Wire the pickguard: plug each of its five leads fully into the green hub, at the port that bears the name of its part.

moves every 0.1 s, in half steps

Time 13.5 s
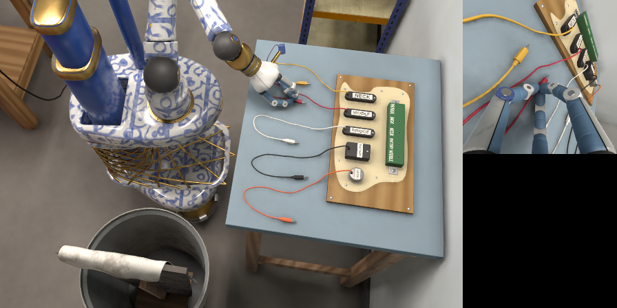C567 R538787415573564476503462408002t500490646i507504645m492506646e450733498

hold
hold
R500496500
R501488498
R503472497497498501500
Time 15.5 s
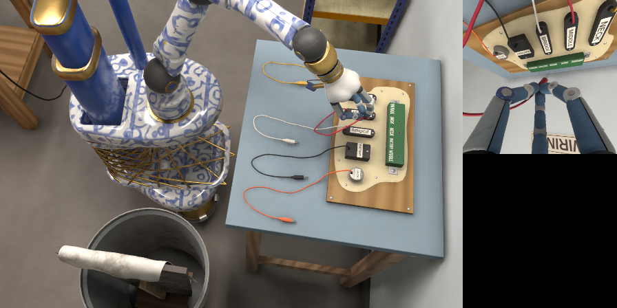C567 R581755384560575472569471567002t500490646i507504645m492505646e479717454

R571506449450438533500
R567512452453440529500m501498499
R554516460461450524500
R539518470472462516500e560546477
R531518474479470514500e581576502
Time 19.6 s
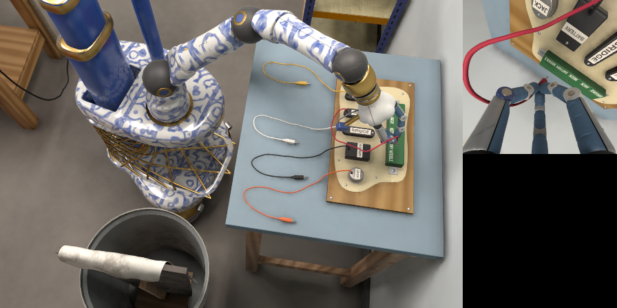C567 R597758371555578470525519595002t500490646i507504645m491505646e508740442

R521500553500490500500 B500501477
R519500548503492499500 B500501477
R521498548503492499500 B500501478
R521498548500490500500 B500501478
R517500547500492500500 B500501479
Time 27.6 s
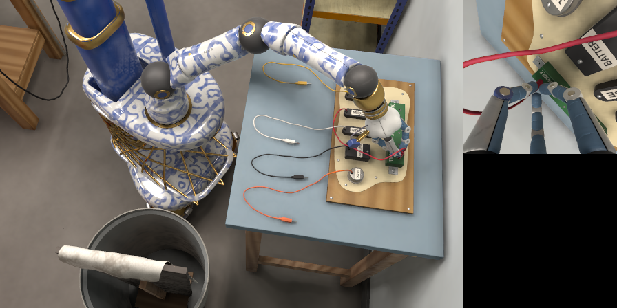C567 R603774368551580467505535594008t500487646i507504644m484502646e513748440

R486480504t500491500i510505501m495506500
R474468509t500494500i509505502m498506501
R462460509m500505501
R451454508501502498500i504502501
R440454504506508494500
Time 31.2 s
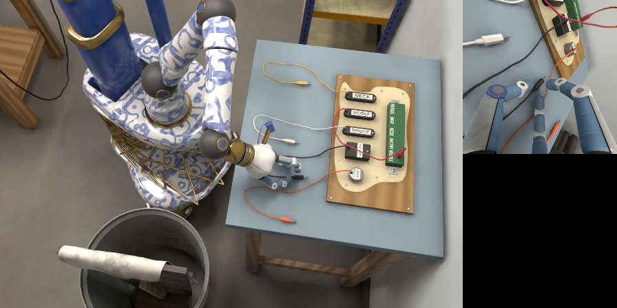C567 R535782356577564498530462413025t500479646i518510646m482510647e488721436

R509512492
R506512495500502500500t500502500i498499500m503499500
R503512497t500502499i497499499m504498498
R500510500t500503499i497498499m504498498
R498508499t500504500i497498500m504498500
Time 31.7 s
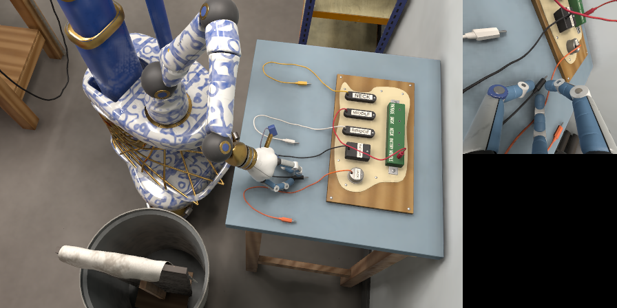C567 R536785355577564497528462412019t500482646i515509645m485508645e489722435

R500506500t500503501m502499501
R500504500t500503501i498499501m502499501
R500502500t500504501i497498501m504498501
R500502500t500504500i497498500m504498500
Rt500504500i496498500m504498500
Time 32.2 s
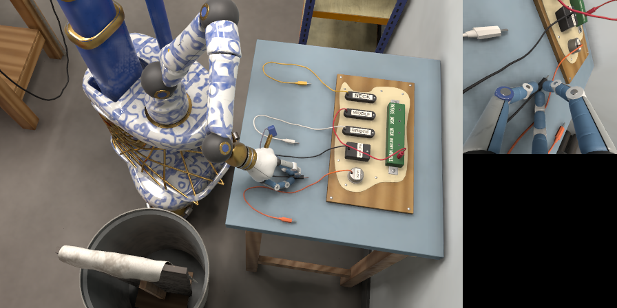C567 R536786355577564497528462412008t500489646i512507647m490506647e489722435

R500502500t500503499i496498498m504498498
Ri496498498m504498498
Rt500502499m504497498
hold
hold
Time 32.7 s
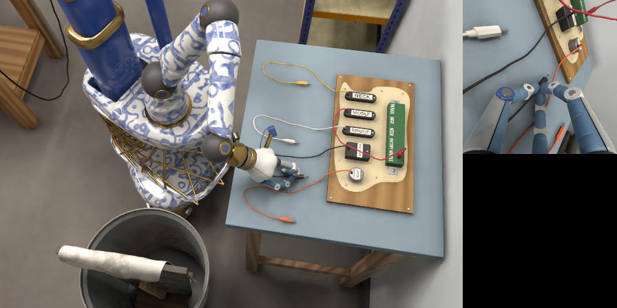C567 R536787355577564497528462412003t500490646i508505645m492505646e489722435

R500496500
R502488501
R504470501496496501500e498498512
R510452503487490502500
R521440507471480506500
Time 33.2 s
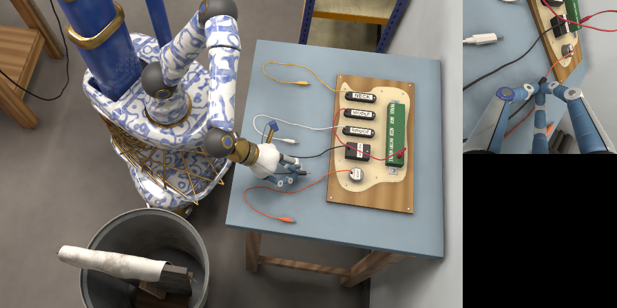C567 R538779356576565496533456417003t500490646i508504645m492505646e489721437

R532432510455468509500
R545432516442458511500e503506537
R555438519435450513500e510512537
R566446523432446516500e511514531
R570456524434446517500e513516525
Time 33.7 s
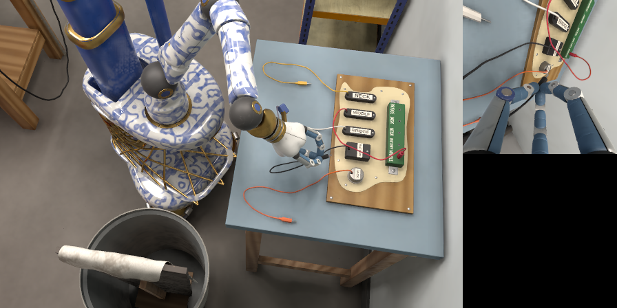C567 R552763360571570489566430474003t500490646i508504645m492505646e489723446

R574464525434446517500e519518521
R578468524435444520500
R580476527437444522500
R580482527437444522500
R581488528438442523500e529528501
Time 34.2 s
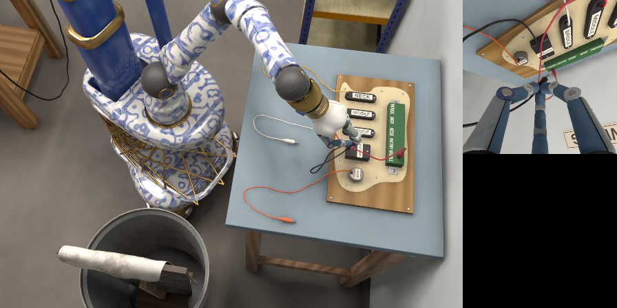C567 R573756368564574481571452551002t500490646i508504645m492505646e495728449

R582492526440442523500e533530494
R583500524442442526500e535530488
R582504526443440528500e534532484
R580514525445440529500e534534479
R577522522447442528500e532536477
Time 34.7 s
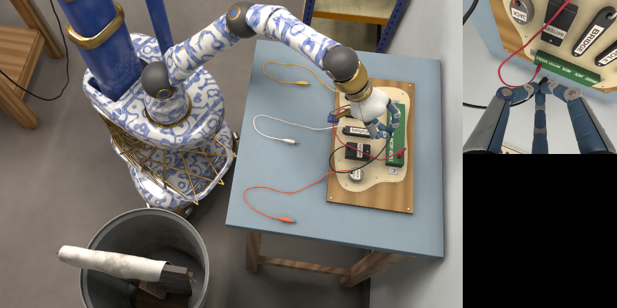C567 R595758375556578474533508594002t500490646i508504645m492505646e505737445

R566530516457450522500e529536480
R553536512467462517500
R534534506480478510500
R520530502492490506500
R509518499
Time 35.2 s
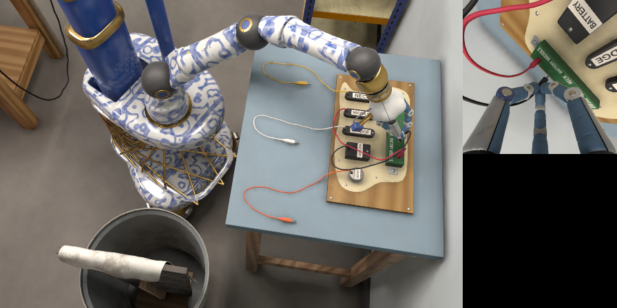C567 R605766377554579471506531595002t500490646i508504645m492505646e511745441

R503508499
R500504500501500498500
R500502500
hold
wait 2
R500502500498500499500
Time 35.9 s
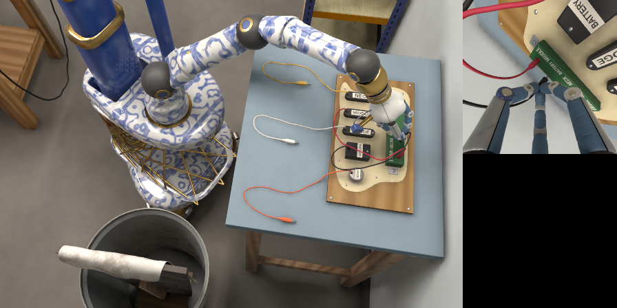C567 R606767377554579471507530595002t500490646i508504645m492505646e511746441

R501502498497500497500
R501504498497500495500
hold
R500504500499500497500
R498506499
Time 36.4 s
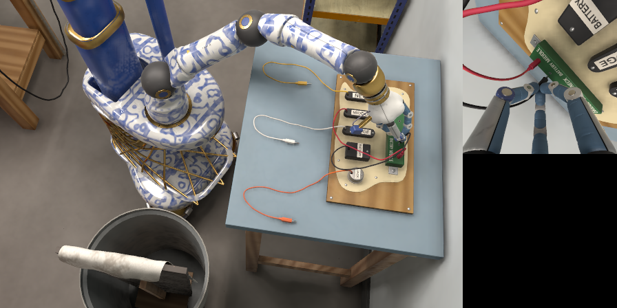C567 R606768376557577470508532594002t500490646i508504645m492505646e511746444

R500506500
R500506500
R500506500
R499504502
R500502500
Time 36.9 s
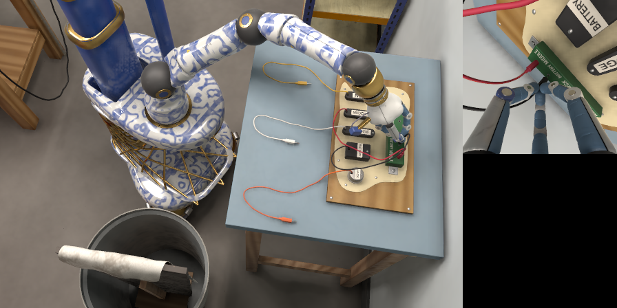C567 R606770376557576469508532594002t500490646i508504645m492505646e511746445

hold
hold
R500500500
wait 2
R498500499t500503499i498499500
R498502499
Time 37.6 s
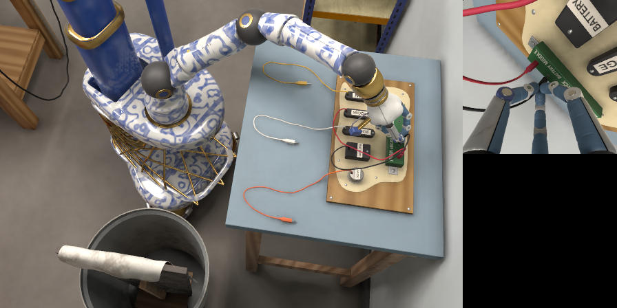C567 R606770376557576469508532594002t500490646i507504645m492505646e511746446

R500504500
R500508500m503497498
R500512500
R500514500
R502516501
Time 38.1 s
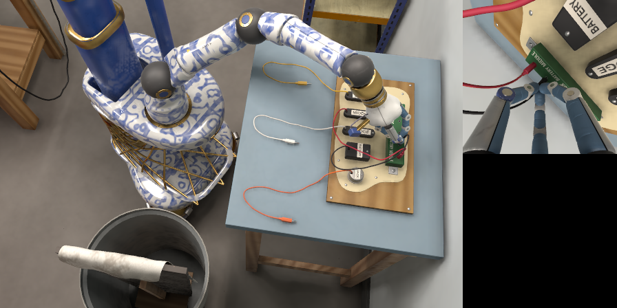C567 R606772376557576469508532594002t500490646i507504645m492505646e511746447

R502518501
R502520501
R502522501t500504498i498499499m506498498
R503522503t500505498i497498498m507498497
R503520503
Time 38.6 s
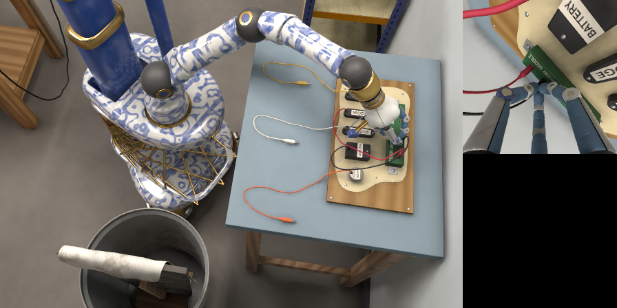C567 R606774376557576469508533594002t500489646i506503645m490503646e511747448

R504522501t500506497i497498498m508498496
hold
hold
R504522499
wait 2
R504514501
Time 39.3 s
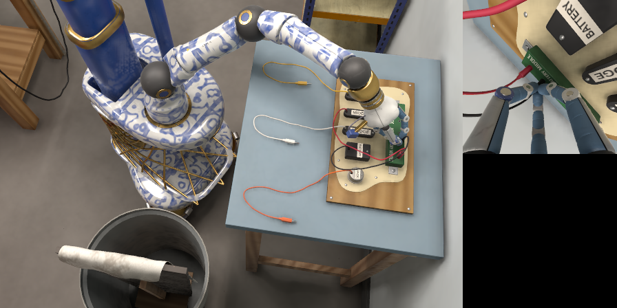C567 R605775377558575468508533594002t500489646i504502644m489502646e511747449

R502506501t500505498i499499499m507499497
R502504501t500502500i499500500m502500500
R500502500t500499500i501500500m499500500
R500500500t500498500i501501500m498500500
R500498500t500498500i502501500m498501500
